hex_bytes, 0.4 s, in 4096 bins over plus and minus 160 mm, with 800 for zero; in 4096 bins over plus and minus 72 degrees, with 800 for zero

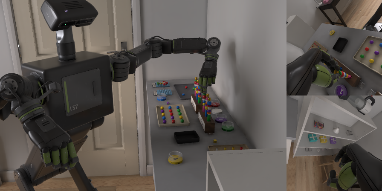R -218 420 675, 1 100 0, 82 -1 -57, 13, tips 17 27 106, 18 67 107, 7 44 74, -10 40 66, -21 39 60. L 275 497 1448, 1 100 0, 40 0 92, 5, tips 15 -35 124, 24 -54 125, 7 -56 125, -10 -43 56, -22 -42 51. Base. Camera 660, -1 34 94, 100 4 0

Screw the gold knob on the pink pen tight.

800800800800800800DD0800800800800800800800800800800800800800800800800800800800800800CE48188DC82E81076781180172D831804806818800800800800800800
